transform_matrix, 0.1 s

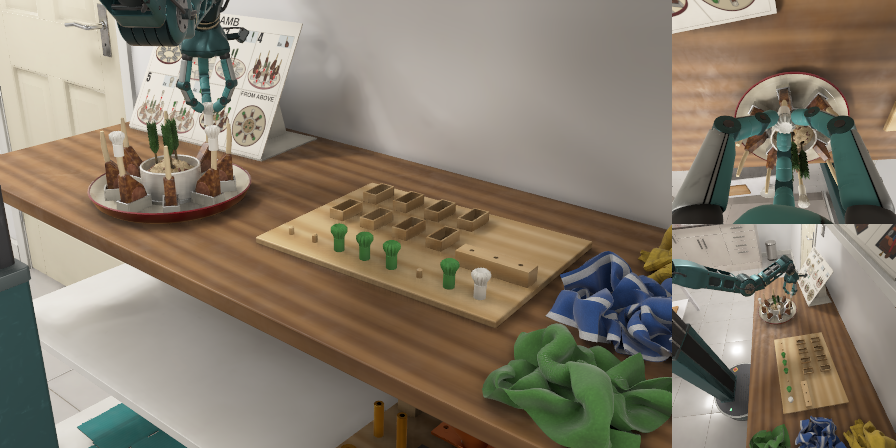R 557 352 1012, -3 -2 -100, -56 -83 3, 19, tips 0 -16 152, 16 9 152, -16 9 151. Base. Camera -402 -833 1415, 68 61 -40, 66 -75 -1
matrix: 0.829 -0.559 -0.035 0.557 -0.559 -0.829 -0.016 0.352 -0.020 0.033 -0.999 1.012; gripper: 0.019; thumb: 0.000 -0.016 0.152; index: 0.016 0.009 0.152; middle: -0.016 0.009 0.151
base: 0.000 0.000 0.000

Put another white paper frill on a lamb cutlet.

gripper: 0.005; thumb: 0.000 -0.012 0.151; index: 0.011 0.006 0.150; middle: -0.011 0.006 0.149
